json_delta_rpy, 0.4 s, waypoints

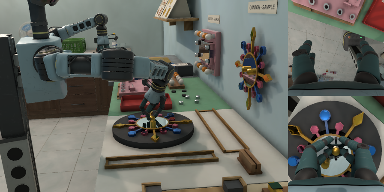R 445 -168 63, -15 40 -91, 93 36 0, 16, tips 19 -16 131, 19 16 131, -19 18 131, -19 -19 132. L 382 395 227, 0 0 -100, 0 -100 0, 112, tips 19 66 131, 19 -66 131, -19 -66 131, -19 66 131. Base. Camera 53 -1240 488, 31 90 -29, 94 -34 -4

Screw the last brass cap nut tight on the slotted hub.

{"right": {"position": {"x": 7.1, "y": -0.1, "z": -0.9}, "rotation": {"roll": -0.2, "pitch": 0.1, "yaw": -31.4}, "grip": 0.15, "thumb": {"thumb_x": 0.0, "thumb_y": -0.6, "thumb_z": 0.2}, "index": {"index_x": 0.0, "index_y": 0.2, "index_z": 0.1}, "middle": {"middle_x": 0.0, "middle_y": -3.0, "middle_z": 0.0}, "ring": {"ring_x": 0.0, "ring_y": 5.0, "ring_z": -1.0}}, "left": {"position": {"x": -0.1, "y": -0.2, "z": 0.0}, "rotation": {"roll": 0.0, "pitch": -0.1, "yaw": 0.0}}}
